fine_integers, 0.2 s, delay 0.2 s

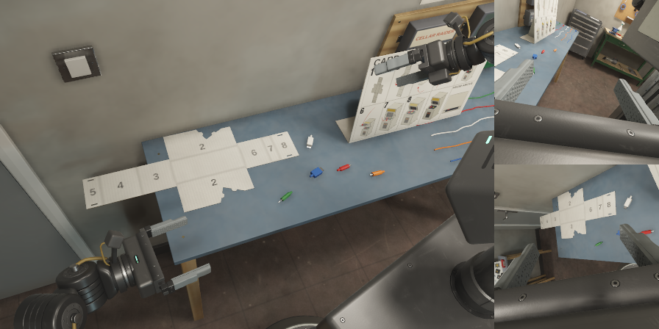R 438 -332 377, 59 44 -67, -11 -79 -61, 110. L 394 211 238, -15 -99 -7, -98 14 16, 110. Camera 111 332 979, 43 -36 -83, -58 -82 6
43777,-33185,37747,-24059,3986,-7486,11000,39405,21127,23783,12249,-12210,9479,11000

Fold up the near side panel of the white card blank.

45850,-34066,35448,-21079,3212,-8300,11000,39492,21151,23780,12234,-12218,9462,11000
